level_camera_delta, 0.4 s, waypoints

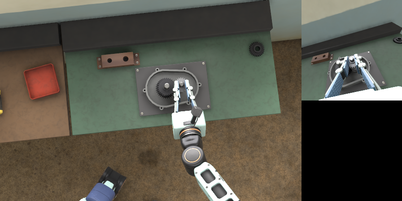R 92 1315 151, -8 58 81, 99 0 10, 21. Camera 1427, -1 100 8, 100 1 0

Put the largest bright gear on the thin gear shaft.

R500502500499500500515
